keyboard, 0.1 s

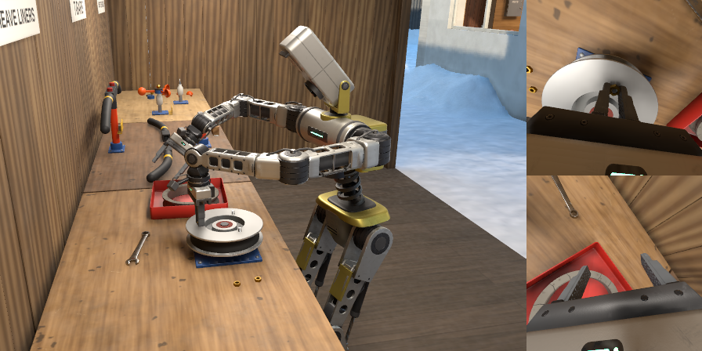R -350 583 1724, -60 71 -37, -80 -54 27, 90. L -190 646 1404, 0 100 0, -36 0 93, 16. Base. Camera 753, 0 33 94, 100 0 0

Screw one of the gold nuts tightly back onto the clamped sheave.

L> e9 x8
